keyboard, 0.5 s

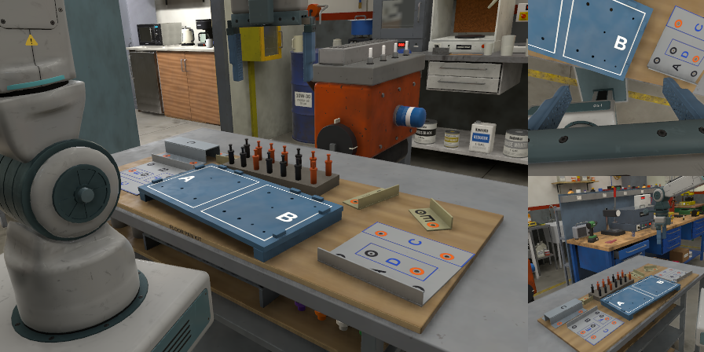R 9 92 725, 0 100 0, 93 0 -37, 110. Camera 1254, -2 35 94, 100 5 0

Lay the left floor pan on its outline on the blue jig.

> d18 s10 e3
